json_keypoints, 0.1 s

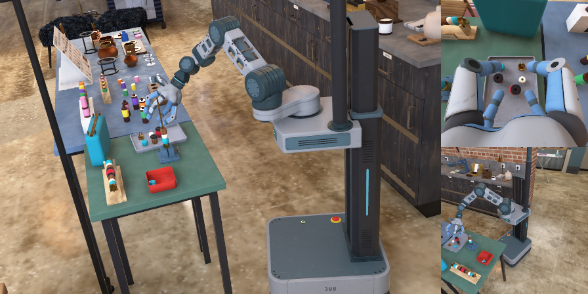R 671 -127 102, 65 26 -71, -21 -84 -50, 74, tips 0 -46 158, 46 0 158, 0 47 158, -47 0 158. Base. Camera 173 1872 1013, 10 -87 -47, -99 -5 -12
{"arm": {"points": [592.6, -158.4, 187.9, 680.8, -87.6, 126.0, 660.8, -166.5, 78.8], "thumb": [0.0, -46.4, 157.6], "index": [46.3, 0.0, 157.7], "middle": [0.0, 46.7, 157.7], "ring": [-46.6, 0.0, 157.7]}, "base": [0.0, 0.0, 0.000]}

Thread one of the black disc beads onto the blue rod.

{"arm": {"points": [598.2, -159.8, 181.6, 687.1, -88.8, 120.8, 667.7, -168.1, 73.3], "thumb": [0.0, -46.3, 157.7], "index": [45.9, 0.0, 157.6], "middle": [0.0, 46.8, 157.6], "ring": [-46.6, 0.0, 157.6]}, "base": [0.2, 0.0, 0.000]}
